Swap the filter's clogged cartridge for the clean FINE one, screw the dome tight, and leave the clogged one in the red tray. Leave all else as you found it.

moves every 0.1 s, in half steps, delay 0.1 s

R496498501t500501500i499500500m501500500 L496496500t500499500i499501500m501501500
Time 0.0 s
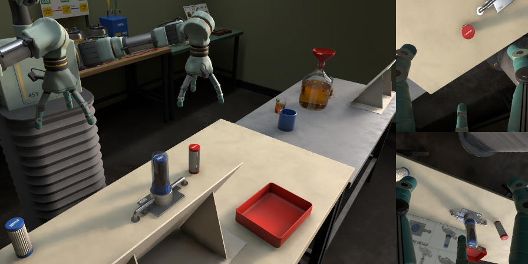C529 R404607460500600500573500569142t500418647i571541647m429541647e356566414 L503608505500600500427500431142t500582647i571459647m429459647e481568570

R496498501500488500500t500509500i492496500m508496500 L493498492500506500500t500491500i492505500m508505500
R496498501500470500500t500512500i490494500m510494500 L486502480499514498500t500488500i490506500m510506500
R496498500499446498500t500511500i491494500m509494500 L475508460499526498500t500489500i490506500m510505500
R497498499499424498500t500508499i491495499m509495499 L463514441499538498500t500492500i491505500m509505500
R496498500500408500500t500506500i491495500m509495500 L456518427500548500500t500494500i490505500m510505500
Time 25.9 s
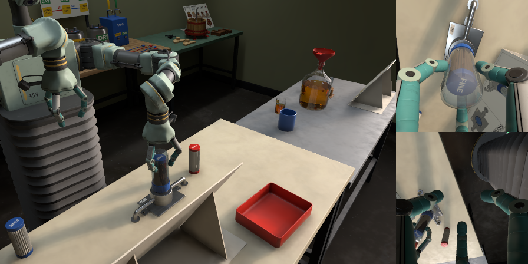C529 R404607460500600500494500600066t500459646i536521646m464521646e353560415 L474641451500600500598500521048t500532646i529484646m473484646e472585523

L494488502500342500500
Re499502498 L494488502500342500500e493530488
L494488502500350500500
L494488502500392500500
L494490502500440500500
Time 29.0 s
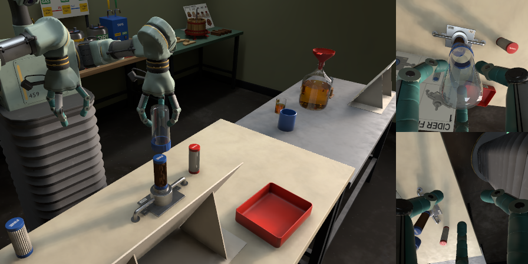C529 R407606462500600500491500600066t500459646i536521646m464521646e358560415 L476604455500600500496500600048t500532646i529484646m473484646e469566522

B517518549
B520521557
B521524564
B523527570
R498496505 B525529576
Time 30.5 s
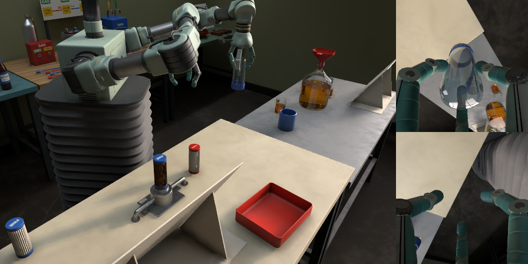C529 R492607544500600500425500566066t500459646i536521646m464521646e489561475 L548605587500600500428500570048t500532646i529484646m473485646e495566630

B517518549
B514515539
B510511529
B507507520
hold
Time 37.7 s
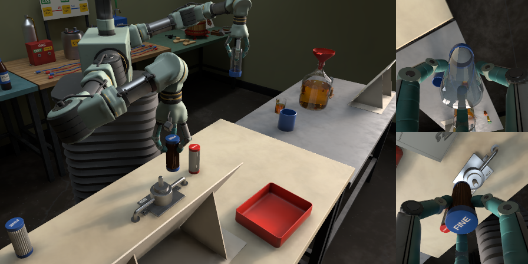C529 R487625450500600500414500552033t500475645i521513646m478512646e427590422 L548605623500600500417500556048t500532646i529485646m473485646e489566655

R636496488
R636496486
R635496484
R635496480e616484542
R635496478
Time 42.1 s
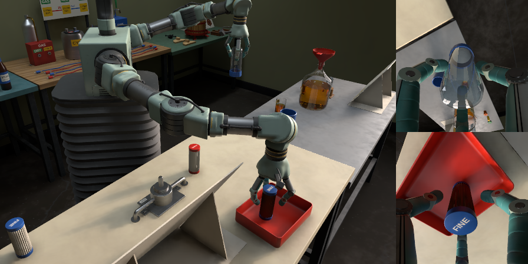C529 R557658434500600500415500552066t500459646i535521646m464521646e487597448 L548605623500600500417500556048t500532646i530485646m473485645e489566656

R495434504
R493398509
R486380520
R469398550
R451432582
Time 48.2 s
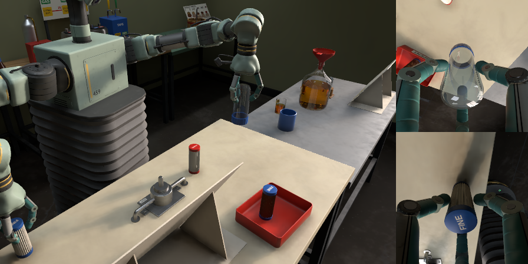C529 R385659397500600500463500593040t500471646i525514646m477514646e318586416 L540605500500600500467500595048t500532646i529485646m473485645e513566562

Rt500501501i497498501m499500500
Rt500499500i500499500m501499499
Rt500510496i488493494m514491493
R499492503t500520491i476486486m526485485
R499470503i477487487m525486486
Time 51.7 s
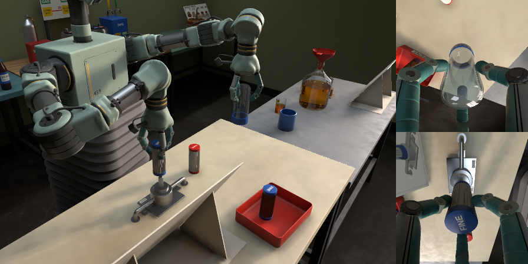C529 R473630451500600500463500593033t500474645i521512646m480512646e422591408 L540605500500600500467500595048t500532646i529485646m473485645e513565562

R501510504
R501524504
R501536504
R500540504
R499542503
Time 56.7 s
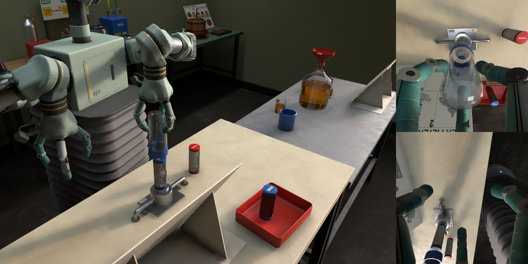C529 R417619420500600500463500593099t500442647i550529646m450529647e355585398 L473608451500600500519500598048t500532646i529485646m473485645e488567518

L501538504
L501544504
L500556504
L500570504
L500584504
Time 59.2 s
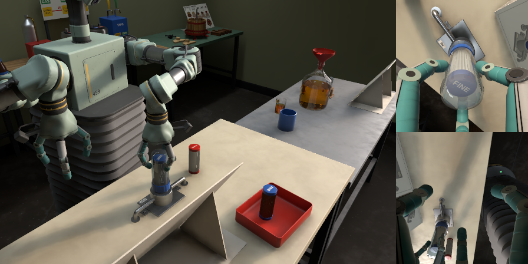C529 R417619420500600500463500593099t500442647i550529646m450529647e355585398 L474642452500600500565500424048t500532646i529484646m472485645e493580520

L501502504500648500500
L501502504500648500500t501474489i470523483
L501502504501648497500
L501502502501648497500t501474489i468524481
L501502502499650498500
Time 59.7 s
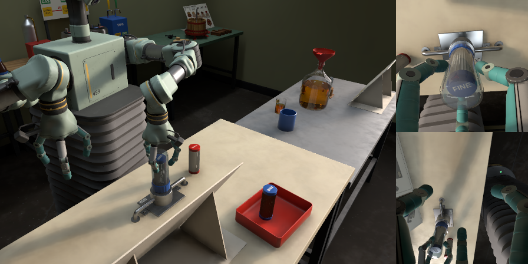C529 R417619420500600500463500593099t500442647i550529646m450529647e355585398 L474642452500600500467500405048t500532646i529485646m472485645e492576520

L501502502500650500500
L501502502500650500500t501474489i469523482e493494494
L501502502502648499500
L501502502501648497500
L501502502499648498500t501474489i468523481
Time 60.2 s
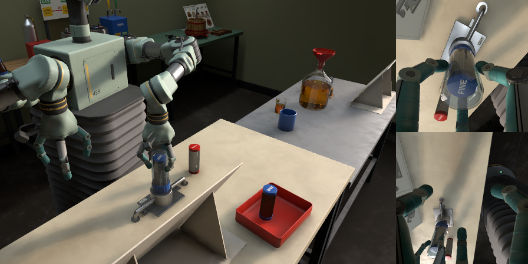C529 R417619420500600500463500593099t500442647i550529646m450529647e355585398 L474642452500600500402500481048t500532646i529485646m472485645e491573520

L499502503499642498500
L499502503500602500500
L499502503500558500500
hold
hold
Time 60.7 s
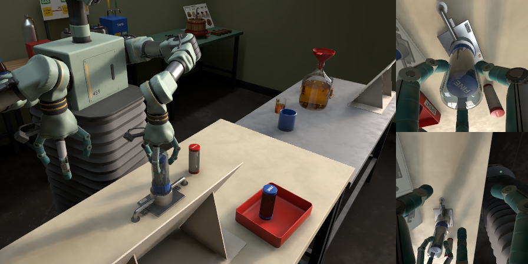C529 R417619420500600500463500593099t500442647i550529646m450529647e355585398 L474642452500600500420500560048t500532646i529485646m472485645e490570520

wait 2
Lt501486495i483513493m515509494
L499500503499498498500t500501500i499500500m501500500
Lt500501500i501499500m499499500
L500498504500488500500t500502500i502499500m498499500
L500498504500446500500t500503500i502499500m498499500
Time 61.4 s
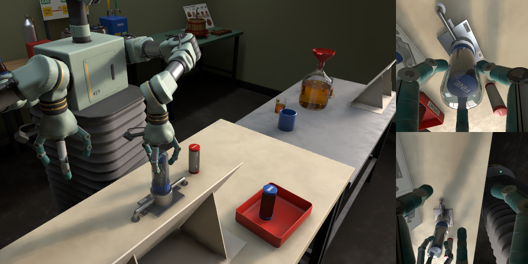C529 R417619420500600500463500593099t500442647i550529646m450529647e355585398 L474642452500600500421500562052t500534646i530484646m471484646e490570520

L500498504500400500500t500502500i502499500m498499500e501514497
L499496503500364500500
L499496503498350501500i501498500m498499500
L499496503498344501500t500501500m498498500
L500498504498342501500m498498501
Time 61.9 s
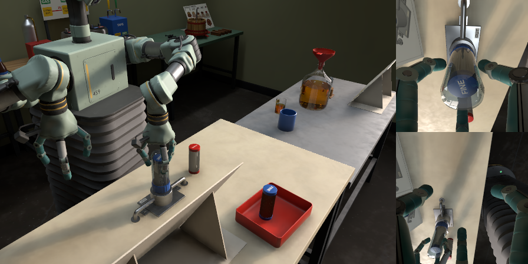C529 R417619420500600500463500593099t500442647i550529646m450529647e355585398 L474642452500600500400500501057t500537646i533483646m469483646e491572520

L497496503500342500500t500501501e501520497
L497498503500342500500
L497498503500342500500
L499498503499342498500
L499496503497342499500
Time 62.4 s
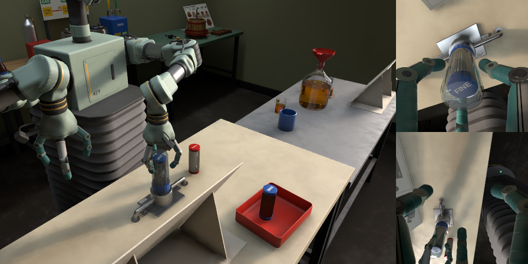C529 R417619420500600500463500593099t500442647i550529646m450529647e355585398 L474642452500600500455500411060t500538647i533481646m466481647e492575520

L499496503498342501500e504530499
L500498504498342501500
L500498504498342501500t500501500
L499498503500344500500
L499498503500344500500
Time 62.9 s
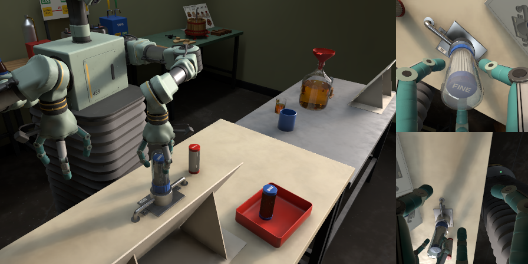C529 R417619420500600500463500593099t500442647i550529646m450529647e355585398 L474642452500600500560500420060t500538647i533481646m466481647e493580520

L497498503500342500500
L497498503500342500500
L497496503498342501500e498534494
L499498503498342501500
L499496503498342501500
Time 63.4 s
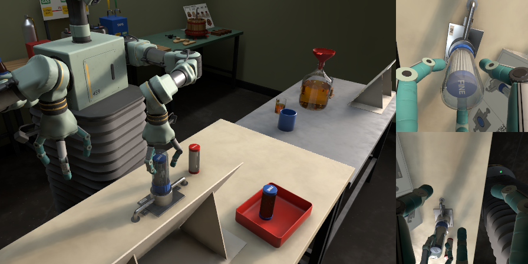C529 R417619420500600500463500593099t500442647i550529646m450529647e355585398 L474642452500600500598500518061t500539647i533481646m466481647e493585520

L499498503500350500500
L499496503500392500500
L499498503500440500500
hold
hold
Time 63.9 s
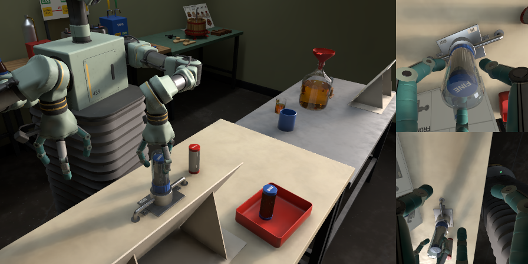C529 R417619420500600500463500593099t500442647i550529646m450529647e355585398 L474642452500600500547500588061t500539647i533481646m466481647e493590519

hold
hold
Lt500495500i496502500m504502500
L498498505500502500500
L500498504500504500500t500494500i496502500m504502500
L500498504500514500500t500494500i496502500m504502500
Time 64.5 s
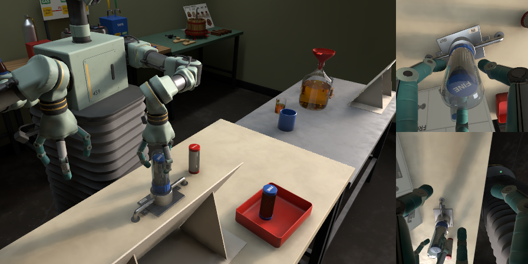C529 R417619420500600500463500593099t500442647i550529646m450529647e355585398 L474642452500600500545500590055t500535647i531483646m469482647e493590519

L499496503500554500500t500499500i499501500m501500500
L499498503500600500500t500489496i486508495m514508495
L499498503500636500500t500478491i474516487m527515487
L499498503500650500500t500471487i466521480m535520480e497474497
L499496503500656500500i467520481m534519481
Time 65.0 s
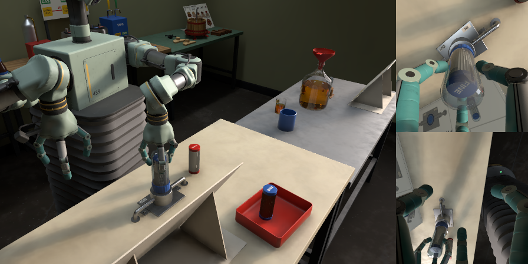C529 R417619420500600500463500593099t500442647i550529646m450529647e355585398 L474642452500600500579500562049t500532646i528483646m471484646e493587520

L499496503500658500500
L499496503500658500500
L499496503500658500500
L499496503500658500500
L497496503500658500500e495482498
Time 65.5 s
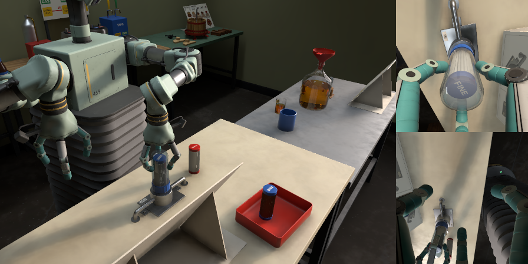C529 R417619420500600500463500593099t500442647i550529646m450529647e355585398 L474642452500600500590500457048t500532646i527484646m472483646e493581520

L497496503500658500500
L497496503500658500500
L499496503500658500500
L497496503500658500500
L499496503499658498500
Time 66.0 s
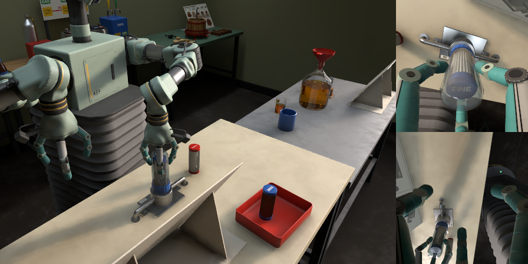C529 R417619420500600500463500593099t500442647i550529646m450529647e355585398 L474642452500600500502500400048t500532646i527484646m472483646e492577520

L500496504499658498500
L500496504500658500500e494492496
L500496504500658500500
L500496504500656500500
L500496504499658498500
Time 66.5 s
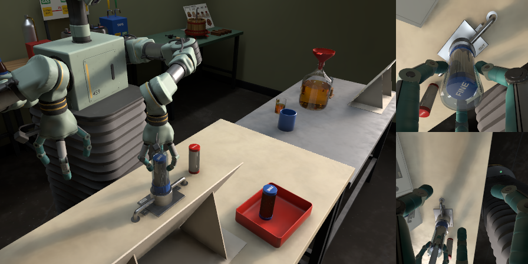C529 R417619420500600500463500593099t500442647i550529646m450529647e355585398 L474643452500600500411500454048t500531646i527483646m472483646e491574520

L499496503499658498500
L499496503499650498500
L499496503500608500500
L499496503500560500500
hold
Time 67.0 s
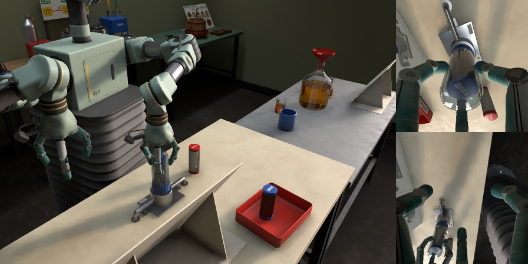C529 R417619420500600500463500593099t500442647i550529646m450529647e355585398 L474643452500600500416500554048t500532646i527483646m472483646e490571520

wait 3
Lt500486495i483511493m518511493
L500496504500498500500t500499500i499500500m501500500
L500496504500496500500t500501500i501499500m499499500
L500498504500488500500t500502500i502499500m498499500
L500498504500448500500t500503500i502499500m498499500
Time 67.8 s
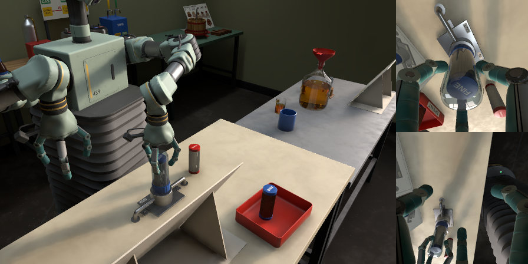C529 R417619420500600500463500593099t500442647i550529646m450529647e355585398 L474643452500600500421500561052t500533647i529483646m470482646e490571520

L500498504500400500500t500503500i502499500m498499500
L500498504500364500500i502498500e501516497
L499498503498348501500
L499498503498344501500t500501500
L499498503498342501500t500501500i501500500m499500500
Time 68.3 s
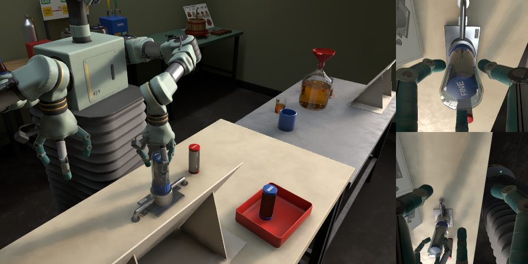C529 R417619420500600500463500593099t500442647i550529646m450529647e355585398 L474643452500600500400500501058t500537646i532481646m468481646e491572520

L499496503500342500500t500501500i501500500e501520497
L498496505500342500500t500501500
L500498504500342500500i501500500
L499498503500344500500
L499498503500344500500
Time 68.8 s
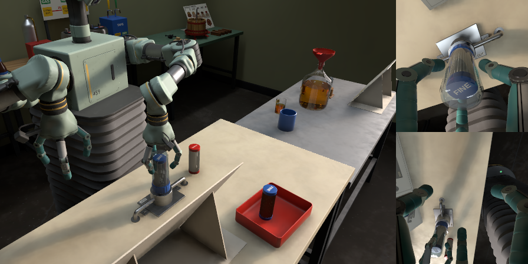C529 R417619420500600500463500593099t500442647i550529646m450529647e355585398 L474643452500600500455500411060t500538646i533481646m467481646e492575520

L497496503498342501500e503528497
L497496503498342501500
L500496504498342501500
L500498504500342500500
L500498504500342500500
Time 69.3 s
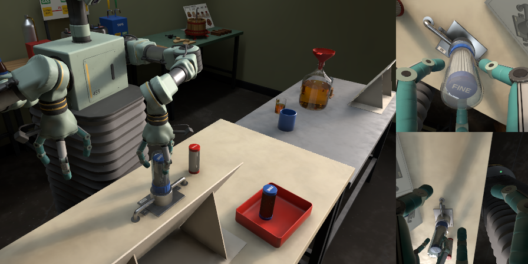C529 R417619420500600500463500593099t500442647i550529646m450529647e355585398 L474642452500600500560500420060t500538646i533481646m467481646e493580520

L497498503500342500500
L497498503500344500500
L499496503500344500500e495532491
L499498503498342501500
L499496503498342501500
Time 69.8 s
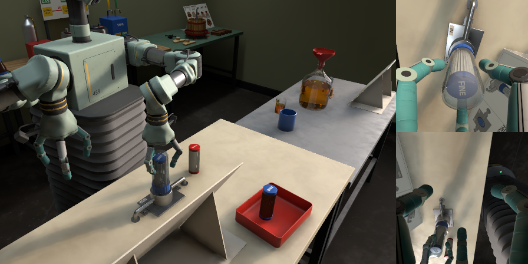C529 R417619420500600500463500593099t500442647i550529646m450529647e355585398 L474642452500600500598500518060t500538646i533481646m467481646e493585520

L499498503498350501500
L499496503500392500500
L499498503500440500500
hold
hold
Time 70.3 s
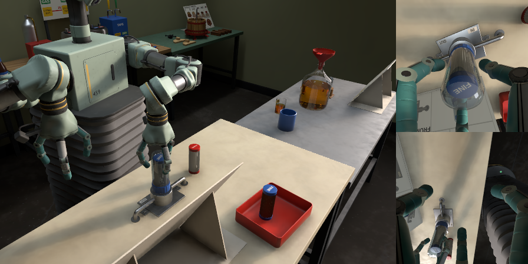C529 R417619420500600500463500593099t500442647i550529646m450529647e355585398 L474642452500600500547500588060t500538646i533481646m467481646e493590519

L500498504
hold
Lt500495500i496502500m504502500
hold
L499496503500502500500i496502500
L499496503500504500500i496503500m504502500
